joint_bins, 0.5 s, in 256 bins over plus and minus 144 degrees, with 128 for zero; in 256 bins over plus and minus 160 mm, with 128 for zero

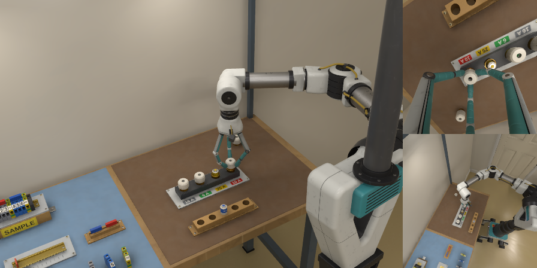R joints 86 30 -86 82 -97 90 -155, 578 -68 66, 1 -2 -100, 88 47 0, 30, tips 0 -20 198, 19 11 199, -18 12 199. Torso joints 324. Base. Camera -414 663 1090, 69 -43 -59, -56 -83 -5

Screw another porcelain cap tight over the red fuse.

127 128 130 127 127 129 181 22 128 128 128 127 129 128 128 128 128 128 128 128 128
